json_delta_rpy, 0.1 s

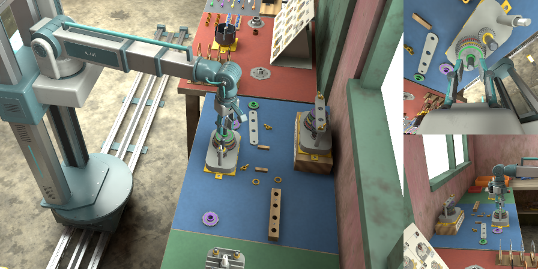R 695 -156 116, 0 0 -100, -74 -68 0, 33. Camera 788 -1183 1134, -12 69 -72, 99 17 0

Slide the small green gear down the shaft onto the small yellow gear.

{"arm": {"position": {"x": 3.2, "y": 9.9, "z": 11.4}}}
